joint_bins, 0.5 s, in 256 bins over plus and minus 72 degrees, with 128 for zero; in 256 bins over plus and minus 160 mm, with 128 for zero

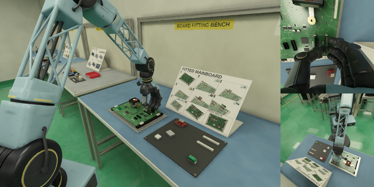R joints 0 32 -16 106 8 36 14, 719 -162 57, 12 -9 -99, 83 -54 15, 2, tips 0 -15 175, 30 11 177, 0 11 178, -30 12 177. Torso joints 446. Base. Camera -105 -378 527, 86 30 -41, 31 -95 -5

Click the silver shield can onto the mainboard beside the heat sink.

127 125 127 127 127 132 129 5 128 128 129 128 131 129 128 130 129 128 129 128 128 128 128 128
